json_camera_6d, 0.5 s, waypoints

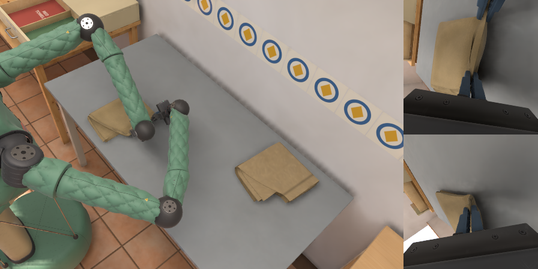R -224 -98 1756, -60 9 80, 44 86 24, 5. L -316 -33 1696, -34 -8 94, 44 87 24, 5. Base. Camera 1389, 9 -61 -79
{"right": {"position": [-0.224, -0.098, 1.756], "rotation": [0.667, -0.495, 0.556, 0.443, 0.864, 0.238], "gripper": 0.005}, "left": {"position": [-0.316, -0.033, 1.696], "rotation": [0.828, -0.495, 0.263, 0.442, 0.866, 0.236], "gripper": 0.005}, "base": [0.000, 0.000, 0.000]}

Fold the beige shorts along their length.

{"right": {"position": [-0.215, -0.079, 1.763], "rotation": [0.669, -0.498, 0.552, 0.404, 0.867, 0.292], "gripper": 0.004}, "left": {"position": [-0.307, -0.013, 1.703], "rotation": [0.835, -0.481, 0.267, 0.408, 0.867, 0.288], "gripper": 0.002}, "base": [0.000, 0.000, 0.000]}
